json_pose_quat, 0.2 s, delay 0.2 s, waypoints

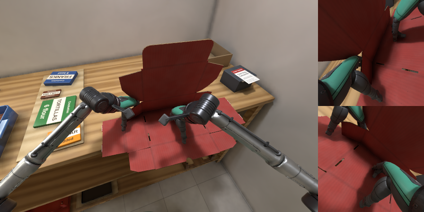R 434 -55 871, -9 -2 -100, 94 34 -10, 89, tips 15 -12 123, 19 107 123, 4 78 124, -12 107 122, -28 104 102. L 478 134 874, 0 -3 -100, -90 44 -1, 96, tips 15 12 123, 19 -106 124, 4 -107 125, -13 -107 122, -28 -104 102. Base. Head 3 43. Camera 115 4 1344, 68 3 -73, 5 -100 0
{"right": {"position": [0.434, -0.055, 0.871], "rotation": [0.032, -0.574, -0.817, 0.037], "gripper": 0.089, "thumb": [0.015, -0.012, 0.123], "index": [0.019, 0.107, 0.123], "middle": [0.004, 0.078, 0.124], "ring": [-0.012, 0.107, 0.122], "little": [-0.028, 0.104, 0.102]}, "left": {"position": [0.478, 0.134, 0.874], "rotation": [0.005, 0.531, -0.847, 0.012], "gripper": 0.096, "thumb": [0.015, 0.012, 0.123], "index": [0.019, -0.106, 0.124], "middle": [0.004, -0.107, 0.125], "ring": [-0.013, -0.107, 0.122], "little": [-0.028, -0.104, 0.102]}, "base": [0.000, 0.000, 0.000], "head": [0.045, 0.745]}

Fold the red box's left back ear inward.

{"right": {"position": [0.430, -0.053, 0.855], "rotation": [0.049, -0.567, -0.821, 0.047], "gripper": 0.096, "index": [0.023, 0.104, 0.125], "middle": [0.007, 0.120, 0.123], "ring": [-0.013, 0.107, 0.122]}, "left": {"position": [0.466, 0.184, 0.874], "rotation": [0.001, 0.397, -0.918, -0.001], "index": [0.024, -0.101, 0.125]}, "base": [0.000, 0.000, -0.001], "head": [0.043, 0.736]}
